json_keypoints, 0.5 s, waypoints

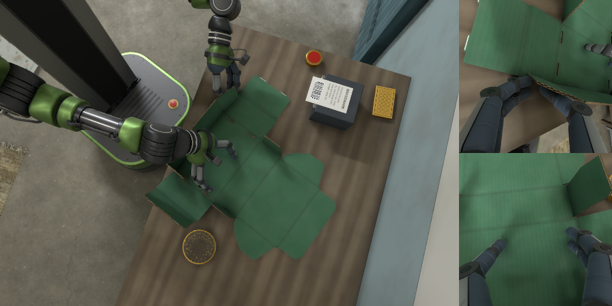R 595 -28 21, 54 -6 -84, -3 -100 5, 98, tips 0 -58 145, 12 56 147, -12 59 145. L 469 165 29, 47 -28 -84, 9 -93 37, 13, tips 0 15 145, 12 -14 146, -12 -15 147. Base. Camera 710 -117 929, -14 15 -98, 78 63 -1
{"right": {"points": [529.5, -21.6, 121.5, 596.2, 30.7, 18.0, 593.1, -87.4, 23.9], "thumb": [0.0, -57.8, 144.8], "index": [11.5, 56.1, 146.9], "middle": [-11.5, 59.0, 145.4]}, "left": {"points": [413.0, 198.9, 129.9, 470.8, 149.7, 35.5, 467.7, 180.2, 23.5], "thumb": [0.0, 15.5, 145.3], "index": [11.5, -14.5, 146.4], "middle": [-11.5, -14.7, 146.7]}, "base": [0.0, 0.0, 0.000]}

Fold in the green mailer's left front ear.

{"right": {"points": [530.6, -22.1, 109.9, 593.7, 28.4, 3.6, 591.0, -88.6, 11.1], "thumb": [0.0, -57.8, 145.2], "index": [11.5, 56.5, 146.8], "middle": [-11.5, 56.8, 146.4]}, "left": {"points": [506.7, 204.7, 142.0, 524.1, 130.7, 47.8, 523.9, 159.0, 31.2], "thumb": [0.0, 15.2, 145.2], "index": [11.5, -14.6, 146.4], "middle": [-11.5, -14.6, 146.8]}, "base": [0.0, -0.3, 0.000]}
